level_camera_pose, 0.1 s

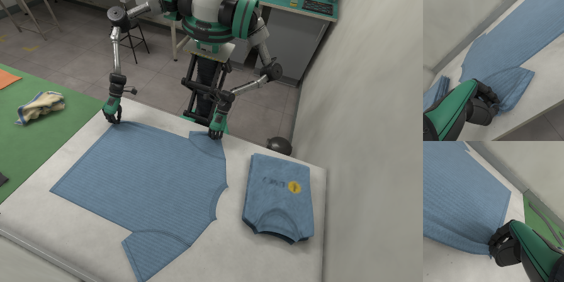R -444 841 715, -1 100 -1, -38 -1 -93, 0, tips 15 47 120, 21 57 125, 4 56 123, -12 54 122, -28 56 109. L 71 842 646, -1 100 -1, 37 1 93, 0, tips 16 -45 121, 24 -57 125, 4 -56 124, -12 -54 122, -28 -56 110. Base. Camera 856, 6 81 58, 100 -7 0
R389710429499600499462499407000t500500500i500500500m500500500r500500500l500500500 L518710412499600499537501593000t500500500i500500500m500500500r500500500l500500500 B500500500

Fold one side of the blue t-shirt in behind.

R389712429499600500462500407000t504522488i499482493m501494498r500499500l500499500 L518712412499600500537500593000t503476487i496518493m500505498r500502500l500502500
